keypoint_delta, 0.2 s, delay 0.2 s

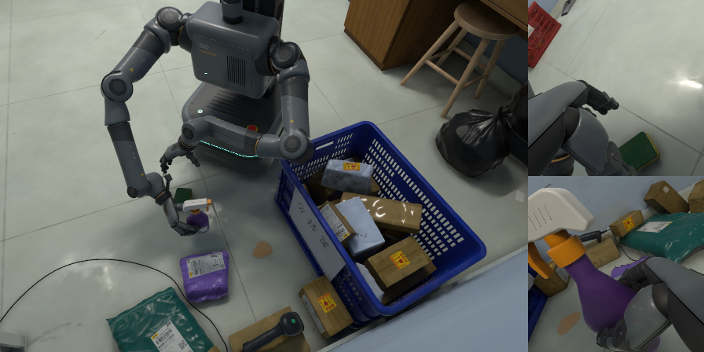R -195 1059 493, 88 47 -3, -5 4 -100, 45, tips 17 13 124, 26 74 125, 6 76 125, -15 78 121. L -271 994 703, 12 99 -9, 99 -12 -4, 96, tips 17 13 122, 29 -101 125, 6 -107 124, -18 -107 121. Camera 1186, 4 83 55, 100 -5 0

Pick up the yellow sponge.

R532546509503488495512484525t503537490i499481496m500488497r499495499 L503508505501499502501500505t500501500i500495499r500500500
